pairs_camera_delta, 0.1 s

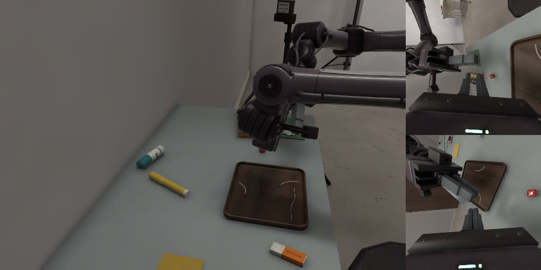R 230 -17 829, -17 91 -39, -23 35 91, 1. L 184 -23 818, 38 1 93, -29 95 11, 13. Camera 462, 0 -90 -44

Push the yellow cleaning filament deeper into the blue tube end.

R: position x=+0 y=+0 z=+0 grip=+4 | L: position x=+0 y=+0 z=+0 rotation rx=+0.0 ry=+0.0 rz=+0.0 grip=-3
